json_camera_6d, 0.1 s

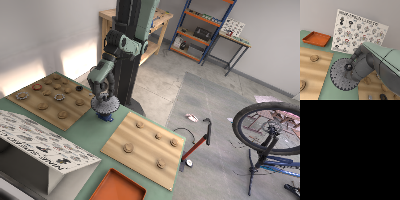R -209 -16 648, -1 83 55, -60 44 -67, 21, tips 19 27 149, 20 82 150, 8 52 85, -13 49 76. Base. Camera 637, 26 -68 -68
{"arm": {"position": [-0.209, -0.016, 0.648], "rotation": [0.803, 0.335, -0.493, -0.596, 0.439, -0.672], "gripper": 0.021, "thumb": [0.019, 0.027, 0.149], "index": [0.020, 0.082, 0.150], "middle": [0.008, 0.052, 0.085], "ring": [-0.013, 0.049, 0.076]}, "base": [0.000, 0.000, 0.000]}

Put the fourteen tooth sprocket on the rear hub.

{"arm": {"position": [-0.209, -0.016, 0.649], "rotation": [0.803, 0.336, -0.493, -0.597, 0.439, -0.672], "gripper": 0.027, "thumb": [0.019, 0.020, 0.150], "index": [0.019, 0.092, 0.152], "middle": [0.008, 0.052, 0.084], "ring": [-0.013, 0.050, 0.075]}, "base": [0.000, 0.000, 0.000]}
